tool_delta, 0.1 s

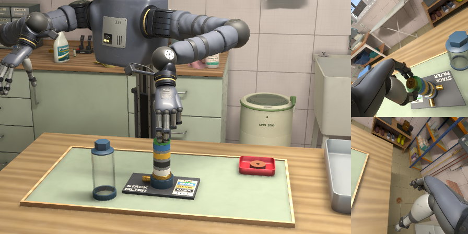R -509 452 1605, 0 100 0, -58 0 -81, 96, tips 15 -12 123, 21 106 124, 4 106 125, -13 107 122, -28 104 102. L -37 519 1350, 0 100 1, -10 -1 100, 39, tips 15 -20 124, 24 -74 125, 6 -74 125, -10 -40 66, -21 -39 60. Base. Camera 693, 0 33 95, 100 0 0

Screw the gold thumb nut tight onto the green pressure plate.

R500500500 L500498499500500446499t500499500i500500500m500500500r500500500l500500500 B500500500
